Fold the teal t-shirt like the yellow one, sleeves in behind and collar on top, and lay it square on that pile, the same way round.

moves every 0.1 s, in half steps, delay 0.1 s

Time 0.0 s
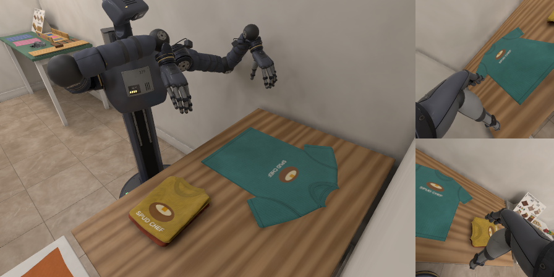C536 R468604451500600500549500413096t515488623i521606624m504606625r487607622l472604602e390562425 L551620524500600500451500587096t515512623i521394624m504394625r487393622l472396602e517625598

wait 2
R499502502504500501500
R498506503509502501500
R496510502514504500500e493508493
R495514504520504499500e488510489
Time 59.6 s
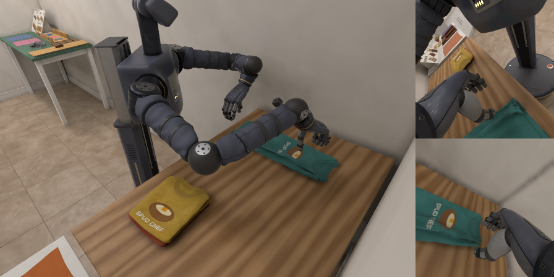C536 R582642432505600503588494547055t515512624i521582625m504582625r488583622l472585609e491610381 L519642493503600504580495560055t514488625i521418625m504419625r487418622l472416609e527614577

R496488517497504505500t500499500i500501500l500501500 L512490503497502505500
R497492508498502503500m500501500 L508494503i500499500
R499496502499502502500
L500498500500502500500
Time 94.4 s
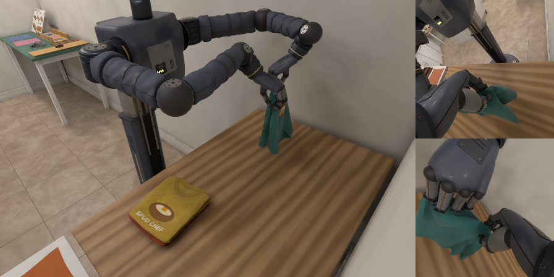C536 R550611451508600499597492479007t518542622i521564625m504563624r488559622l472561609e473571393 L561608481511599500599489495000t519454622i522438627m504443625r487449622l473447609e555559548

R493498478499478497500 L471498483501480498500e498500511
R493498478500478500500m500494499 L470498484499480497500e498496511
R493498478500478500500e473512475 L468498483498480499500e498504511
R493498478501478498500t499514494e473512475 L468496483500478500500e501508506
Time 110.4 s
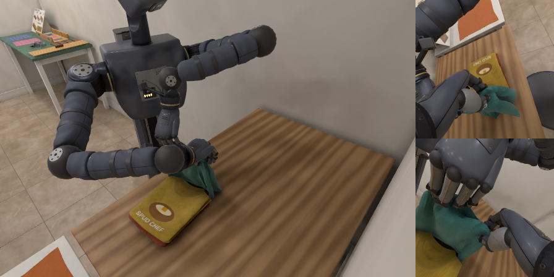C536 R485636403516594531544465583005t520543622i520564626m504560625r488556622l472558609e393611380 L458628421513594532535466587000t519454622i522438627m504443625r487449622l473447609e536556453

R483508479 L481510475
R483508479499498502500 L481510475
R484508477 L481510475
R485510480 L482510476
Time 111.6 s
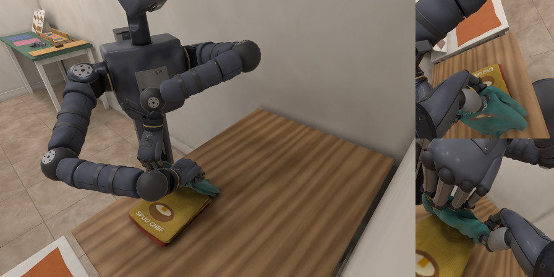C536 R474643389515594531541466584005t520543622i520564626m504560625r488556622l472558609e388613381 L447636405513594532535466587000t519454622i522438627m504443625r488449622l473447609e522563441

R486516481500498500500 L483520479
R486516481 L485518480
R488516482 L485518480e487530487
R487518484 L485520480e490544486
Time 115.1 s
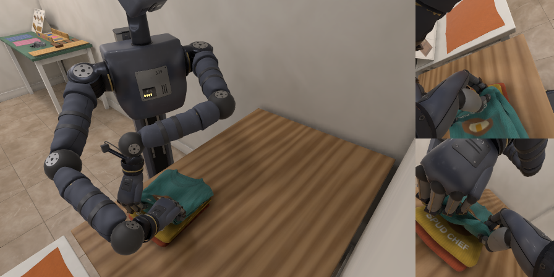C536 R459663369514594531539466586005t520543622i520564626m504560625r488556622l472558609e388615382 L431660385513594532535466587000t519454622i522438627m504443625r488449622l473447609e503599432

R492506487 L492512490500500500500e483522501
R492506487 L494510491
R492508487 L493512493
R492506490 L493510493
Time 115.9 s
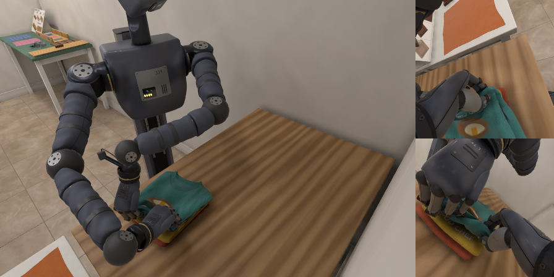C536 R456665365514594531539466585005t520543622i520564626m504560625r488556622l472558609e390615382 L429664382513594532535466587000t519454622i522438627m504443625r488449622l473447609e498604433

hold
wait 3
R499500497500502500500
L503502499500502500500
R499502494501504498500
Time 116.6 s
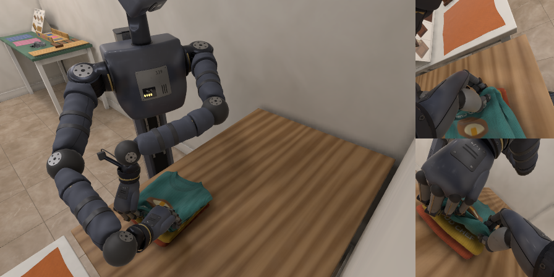C536 R456665365514594531540466585005t520543622i520565626m504560625r488556622l472558609e390615382 L428664382513594532535466587000t519454622i522438627m504443625r488449622l473447609e498604433

R500502493 L503504499500502500500
R500502493500504500500 L504506498500504500500
R502502494500506500500 L506506499500504500500
R500504493500506500500 L506504499500504500500
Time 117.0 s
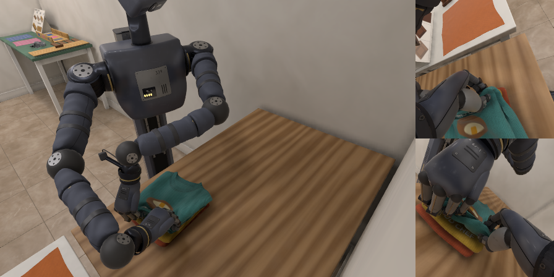C536 R456665363516594531542465584005t520543622i520565626m504560625r488556622l472558609e390615382 L429665381514594531537466586000t519454622i522438627m504443625r488449622l473447609e498605433

R500502493500504500500 L503504499
R499502494500504500500 L503504499500502500500
R501502496 L503504499
hold
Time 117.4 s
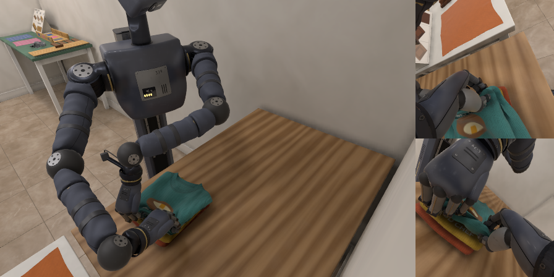C536 R456666362517594531545465582005t520543622i520565626m504561625r488556622l472558609e390615382 L430666381514594531539466585000t519454622i522438627m504443625r488449622l473447609e499605433

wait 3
Rt497509496i500489497m500496498r500502500l500502500 Lt501477487i498523491m500509496r500497500l499498500
Rt496496500i501495498m500501499r500507500l500506500 Lt498496498i499511496m500501499r500492500l499492500
Rt495487502i501501500m500505500r500509500l500509500 Lt497513502i499501498m500495499r500492499l498489500
Rt495486502i501502500m500506500r500509500l500508500 Lt496516503i500499499m500494500r500491500l500491500
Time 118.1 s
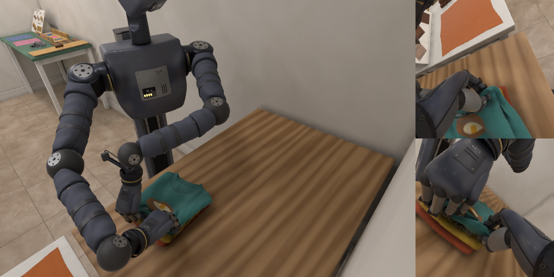C536 R456666362517594531545465582007t519541623i520564626m504561625r488558622l472560609e390615382 L430666381514594531539466585000t518454622i521438627m504442626r488446622l472445609e499605433

Rt496488501i500503500r500505500 Lt496517503i500498499m500495500r500493500l501494500
Lt497512502
Rt500499500 L500500500t498508501
Rt501498500i500503500m500503500r500503500l500504500 Lt499507500i500497500m500498500r500497500l500497500
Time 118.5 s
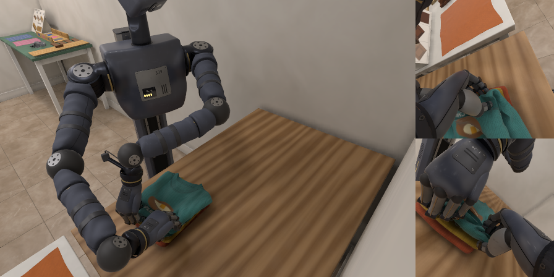C536 R456666362517594530545465582026t514526624i521567625m504567625r488567622l472568609e390615382 L430666381514594531539466585020t514472625i521437625m504436625r488437621l473435609e499605433

R498500499t501490500i500511500m500511500r500512500l501511500 Lt500514498i500489500m500490500r500489500l500489500
R498498499t500489500i500512500m500512500l501511500 L498498499t501517498i500487500m500487500r500488500l500488500
R498498496t500491500r500509500l501508500 L498498496t501515498m500490500r500490500l500489500
R498498496499500502500r500504500l500504500 L498498496t501503500
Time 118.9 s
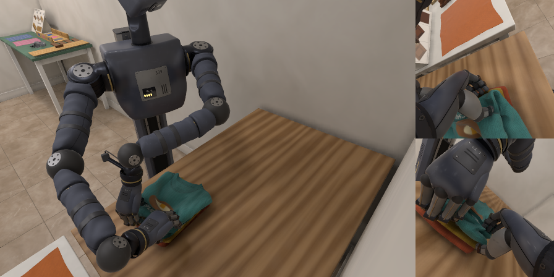C536 R456666361517594530545465582042t515518624i521576625m504576625r488576622l473577609e390615382 L430666381514594531539466585041t514484624i521428625m504428625r488427621l473426610e499605433

R498498499 Lt500495501
R498498499 L498498499t500493501
R498498496l500501500 L498498496
R498498496 L498498496
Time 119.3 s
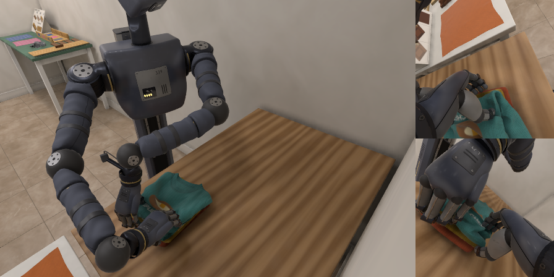C536 R456666361516594530546466582050t515515624i521579625m504579625r488580622l473581609e390615382 L430666380514594531539466585047t515486624i521423625m504423625r487423621l473421610e498605433

R497498498 L498498496
R497498498
L498498499
R499498497 L499498497
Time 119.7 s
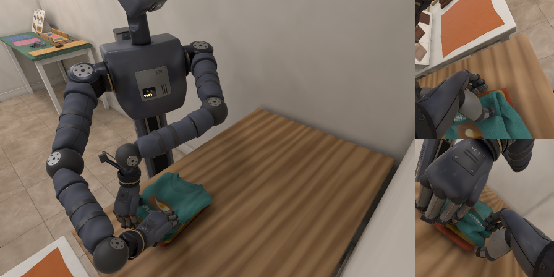C536 R455665360516594530546466582050t515514624i521579625m504579625r488580622l473582609e390614382 L429665379514594531539466585046t515484624i521423625m504423625r487423621l473421610e497605432

R498498496 L498498496
R498498496
L498500499
R500500500499500502500 L500500500500502500500
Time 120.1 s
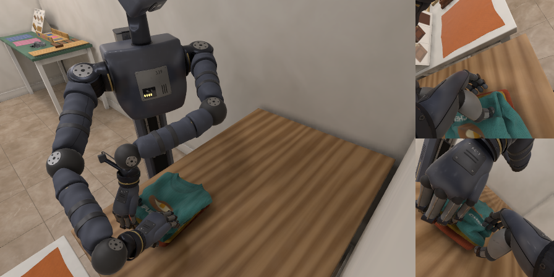C536 R455665359516594530546466582050t515514624i521579625m504579625r488580622l473582609e391614381 L429665379514594531539466585046t515484624i521423625m504423625r487423621l473421610e496605432

hold
hold
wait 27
R500496500 L498496499m500499500r500499500
R498492499t500499500i500501500m500501500r500501500l500501500 L498492499i500499500l500499500
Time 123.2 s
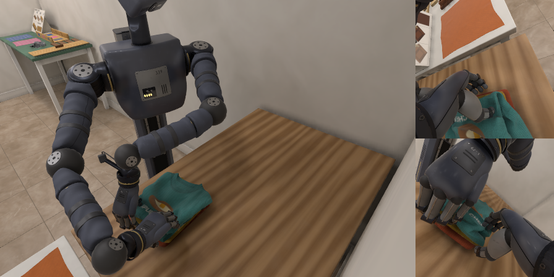C536 R455665359516594530546466582050t515514624i521579625m504579625r488580622l473582609e391614381 L429665379515594531540466585046t515484624i521423625m504423625r487423621l473421610e496605432

R497486498 L496488499499500502500
R497482498497500501500 L494482498t500501500i500498500m500499500r500499500
R496474495 L495474497497500501500r500499500
R494470494497500501500t500499500r500501500 L494468498496500502500m500499500r500498500l500499500
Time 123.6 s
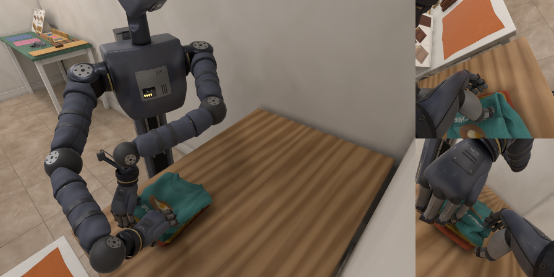C536 R454662359516594529546467583052t515514624i521580625m504580625r488581622l473583609e389613381 L428663378514594531540466585047t515484624i521422625m504422625r487422621l473420610e496604432

R497466493497500501500 L496466499496498502500m500499500
R497466493496502502500i500501500m500501500l500501500e486478493 L500466500496498502500t500501500i500499500m500499500l500498500
R499468494496502502500 L499466502496500502500
R502468494495504504500t500499500r500501500 L501466503494502501500t500502500m500499500r500499500
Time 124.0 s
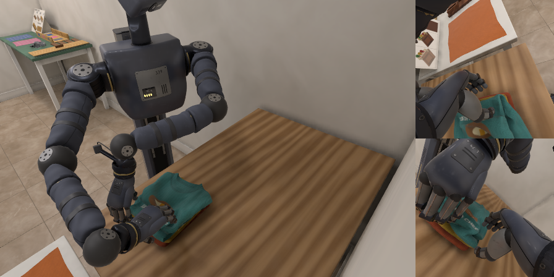C536 R453655357515595526547470583052t515513624i521580625m504580625r488581622l473583609e387609380 L427656378512595528540470586049t515485624i521421625m504421625r487420621l473419610e497601432

R503468495494508506500 L503466507493502503500e523478501
R505468496494510506500i500501500m500501500l500501500 L508466510492502504500i500499500m500499500r500499500l500499500
R505470496494510506500 L512468515491502506500m500499500r500499500
R506470494492512504500t500499500r500501500 L517468518491502506500t501501500i500498500m500499500r500499500
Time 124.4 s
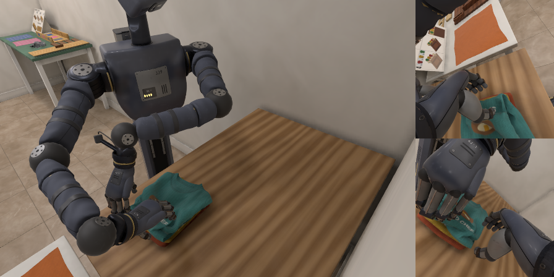C536 R454649356513597522552475582054t515512624i521581625m504581625r487582622l472584609e384606379 L427648379511597523542475587051t514486624i521420625m504420625r487420621l473417610e502597432

R506470494491512506500 L522468522492502504500m500499500
R508470496493512507500i500501500m500501500 L524470526492502504500t500501500m500499500r500499500l500499500e547478512
R509470494493512507500 L528470531492502504500
R509472494492512504500t500499500l500501500 L533470534491504503500t500501500m500499500r500499500
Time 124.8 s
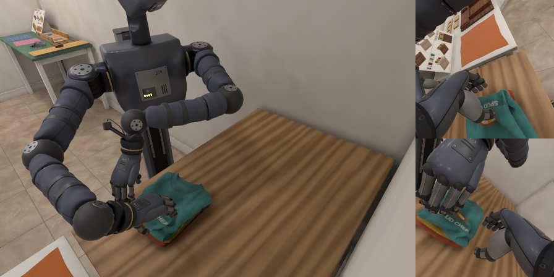C536 R455642354510598515560482578055t515512624i521582625m504582625r487583622l472585609e381603378 L432641383507598516544483588053t515487624i521419625m504419625r487419621l472416610e511594434

R511474495492510504500 L535470538492504504500t500501500m500499500r500499500
R512472493493510507500i500501500m500501500r500501500 L537470542492502504500t500502500i500499500m500498500r500498500l500499500
R513472494493512507500 L542470545492502504500m500499500r500499500
R513476494491512506500t500499500 L545472547492502504500i500498500m500499500r500499500
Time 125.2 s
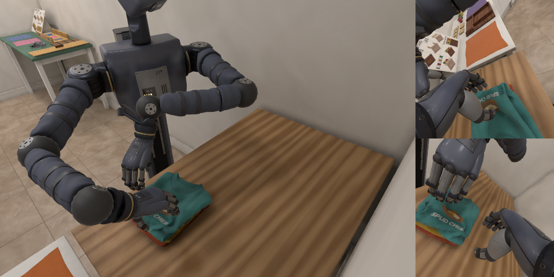C536 R457636352506599509567490574057t515511624i521583625m504583625r487583622l472586609e381599377 L439635391504600509547490588055t515488624i521419625m504418625r487418621l472415610e523592439

R514476493492512504500 L545472547493502503500e556490538
R513478494494510506500i500501500r500501500l500501500 L544474546493502503500t500501500m500499500r500499500l500499500e557484541
R512482496495508504500 L538480540495502504500e545492537
R512486496495506504500t500499500m500501500 L531486533496502502500t500501500i499499500m500498500r500498500l500499500e537500532
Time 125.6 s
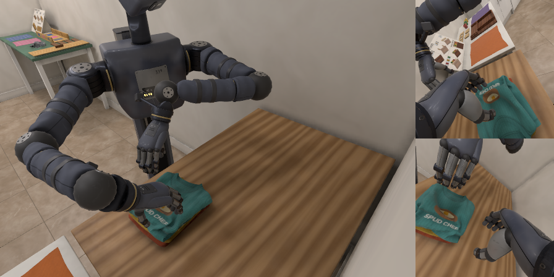C536 R460631351502600503573497568058t515510624i521583625m504583625r487584622l472586609e382595376 L449629401501600502548498588057t515489624i522417625m504417625r487417621l472414610e536589448

R508490496496504502500 L522490522t500501500m500499500r500499500
R503496499 L513496513i500499500
R500498500500502500500 L505496503500500500500
hold
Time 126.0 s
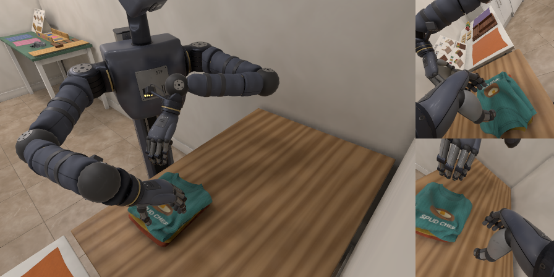C536 R462629350500600500576500565060t515510624i521584625m504584625r487584622l472587609e383594376 L454626406500600500549500587059t515490624i521416625m504416625r487415621l472413610e542589453

R500500500 L500500500
hold
Ri500501500
Rt516506501i500510499m500504501r500501500
Rt543530494i502529494m500522502r499511500l499503499
Rt555554478i504543485m500543495r498532496l496513495
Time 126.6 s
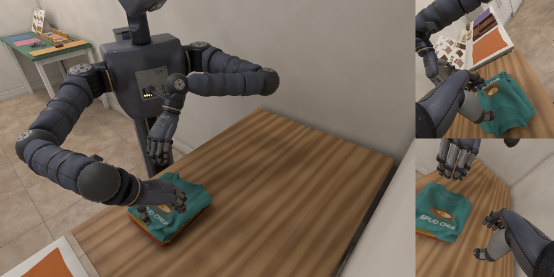C536 R462629350500600500576500565061t518510625i521586625m504585625r487585622l472587609e383594376 L454626406500600500549500587060t515490624i521416625m504416625r487415621l472413610e542589453

Rt538571460i505548473m500553485r496550483l492523489
Rt502569454i503527483m500541481r496543481l490528482
Rt486546468i501512490m500523485r497528481l492524481
Rt489521484i501505494m500510491r499513488
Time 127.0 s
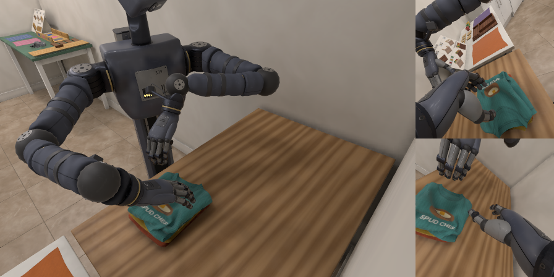C536 R462629350500600500576500565043t573581590i526638603m504640614r484632609l465609599e383594376 L454626406500600500549500587060t515490624i521416625m504416625r487415621l472413610e542589453

Rt492507496m500507493
Rt494503500m500505495
R499500502t495502500m500504496l500500499 L502500504
R497500505501504498500 L504500505
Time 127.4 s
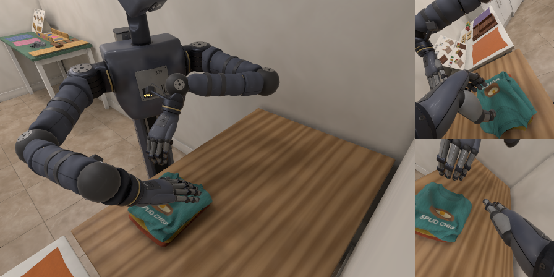C536 R462629350500600500576500565029t558603574i527643597m504652603r483645598l460623586e383594376 L454626406500600500549500587060t515490624i521416625m504416625r487415621l472413610e542589453

R493502510499508497500t501500500 L509500508
R491504513501510496500t499500500l500499501e464502503 L514500512500502500500
R488506518502512494500t499500500l499502497 L520500516
R486506524503516492500 L527500521
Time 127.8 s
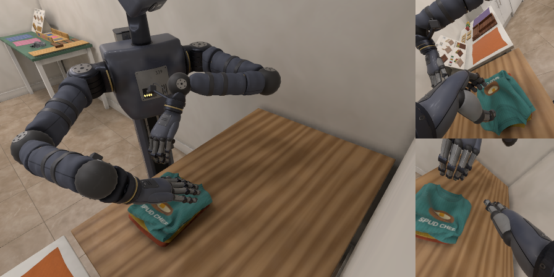C536 R461629352502600500579498561030t557603574i527643597m504653602r483645597l461620589e378594376 L456626408500600500549500587060t515490624i521416625m504416625r487415621l472413610e544590455

R484510528502520489500 L531500526
R482514531503522488500t497501500 L534498528500502500500
R481516533503524488500t500501500 L534498528
R482516531503526488500t501500500 L534500528500502500500
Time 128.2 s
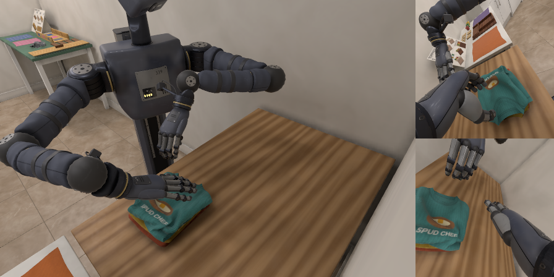C536 R457632358509600501587491549029t554604574i527643597m504653602r483645597l460620588e366598379 L463626413500600500550500587060t515490624i521416625m504416625r487415621l472413610e550590462

R483518529504524486500 L536500529
R483520529504524486500t501500500 L536500529
R484522528503524488500t499500500 L535500526500502500500
R485522526503524488500 L533500527
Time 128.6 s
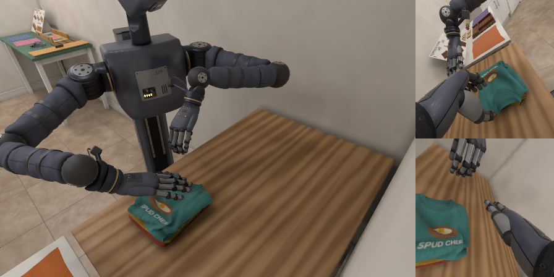C536 R454635364519598501593481531029t556604574i527643597m504653602r483645597l460620588e351601385 L470626419500600500551501586060t515490624i521416625m504416625r487415621l472413610e557591472

R486524524505524489500t497501500 L533500527503502499500e520492545
R486524524503524488500t499500500 L534500525e519490547
R487526523503526488500 L534500525500502500500
R488526521503526488500 L532500524
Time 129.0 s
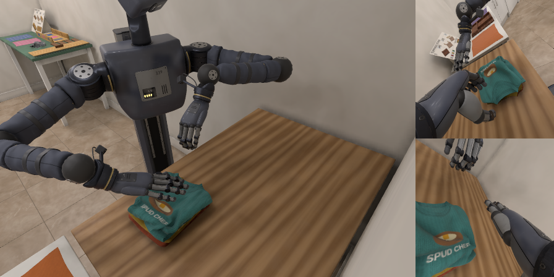C536 R451641370528596499595472513029t554605574i527643597m504653602r483645597l460621588e341603391 L478626425500600500552500585060t515490624i521416625m504416625r487415621l472413610e562590483

R489528519503524488500 L532500524500502500500
R491528518503524488500t501500500 L532500524
R492528516502524489500 L530500523500502500500
R493530514502524489500 L530500523
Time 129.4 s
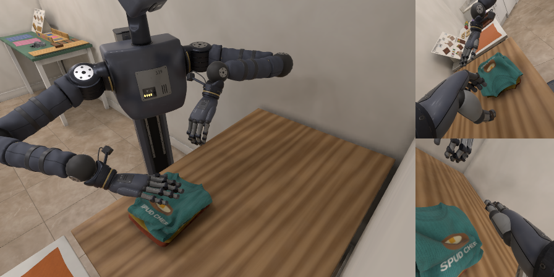C536 R449646374537593495593463494029t555604574i527643597m504653602r483645597l460621588e333603397 L485626430500600500553500585060t515490624i521416625m504416625r487415621l472413610e565590494

R493530514499522490500 L532500521500502500500
R494532516498520492500 L530500520
R496534514497520493500 L529500522501502498500
R497538512497520493500 L529500522
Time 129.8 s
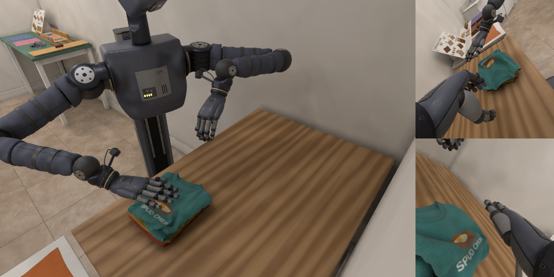C536 R448653377542590489587457478029t556604574i527643597m504653602r483645597l460621588e329606402 L492626435499600500554501584060t515490624i521416625m504416625r487415621l472413610e567589506

R498540511497522493500 L528500519500502500500
R498542511494522494500e498568547 L528500519
R498544511494522494500 L528500519
R499542509497520493500 L525500519500502500500
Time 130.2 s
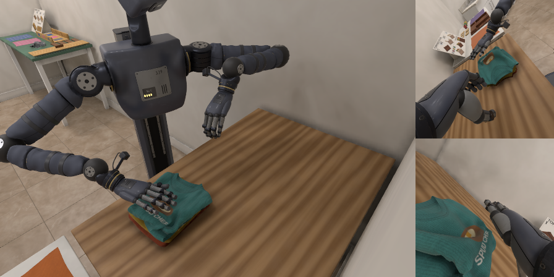C536 R447661379544588480581452466029t556604574i527643597m504653602r483645597l460621588e328620410 L498626439500600500555500583060t515490624i521416625m504416625r487415621l472413610e567588517

R498540506497518493500 L520500516
R497536505496516495500 L518500512
R499530504497512498500 L516500508
R501522503498510499500 L512500508
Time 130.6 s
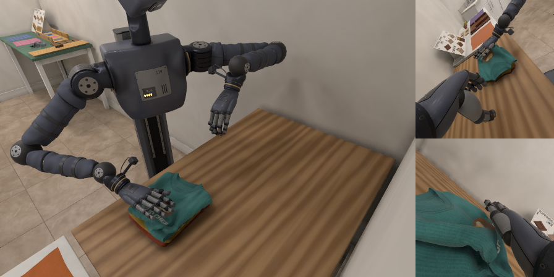C536 R447670380545585472573447456029t556604574i527643597m504653602r483645597l460621588e330634423 L503626443500600500556500583060t515490624i521416625m504416625r487415621l472413610e566587525

R502514501499506497500 L508500506
R500508500499504497500 L505500503500502500500
R500504500500502500500
hold
